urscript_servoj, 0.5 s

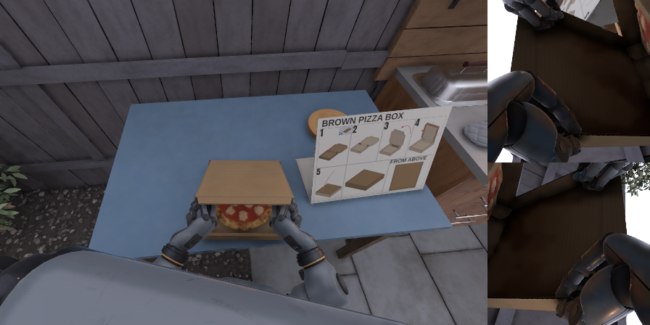R joints -47 3 -28 110 -50 35 -38, 379 -54 957, 99 1 -11, 3 95 32, 0, tips 15 36 123, 24 50 122, 6 52 121, -14 43 56. L joints -61 -1 -22 116 -33 39 -54, 336 179 956, 94 34 -9, -35 88 -32, 0, tips 15 -38 123, 24 -51 122, 6 -54 121, -14 -43 56. Torso joints 761. Base. Head 12 56. Camera 118 14 1504, 55 11 -83, 20 -98 0
servoj([-0.8227, 0.0528, -0.4952, 1.9249, -0.8764, 0.6115, -0.6598]) # right
rq_move(255) # right
set_thumb([0.015, 0.036, 0.123]) # right
set_index([0.024, 0.050, 0.122]) # right
set_middle([0.006, 0.052, 0.121]) # right
set_ring([-0.014, 0.043, 0.056]) # right
servoj([-1.0689, -0.0122, -0.3827, 2.0322, -0.5726, 0.6828, -0.9439]) # left
rq_move(255) # left
set_thumb([0.015, -0.038, 0.123]) # left
set_index([0.024, -0.051, 0.122]) # left
set_middle([0.006, -0.054, 0.121]) # left
set_ring([-0.014, -0.043, 0.056]) # left
set_torso([0.761])
set_base([0.000, 0.000, 0.0000])
set_head([0.2022, 0.9798])

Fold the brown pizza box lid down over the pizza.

servoj([-0.8223, 0.0541, -0.4970, 1.9261, -0.8771, 0.6026, -0.6505]) # right
rq_move(239) # right
set_thumb([0.015, 0.032, 0.123]) # right
set_index([0.024, 0.055, 0.122]) # right
set_middle([0.006, 0.057, 0.121]) # right
set_ring([-0.013, 0.043, 0.057]) # right
servoj([-1.0696, -0.0116, -0.3864, 2.0349, -0.5715, 0.6647, -0.9297]) # left
rq_move(239) # left
set_thumb([0.015, -0.033, 0.122]) # left
set_index([0.024, -0.056, 0.122]) # left
set_middle([0.006, -0.059, 0.121]) # left
set_ring([-0.013, -0.042, 0.057]) # left
set_base([0.000, 0.000, 0.0002])
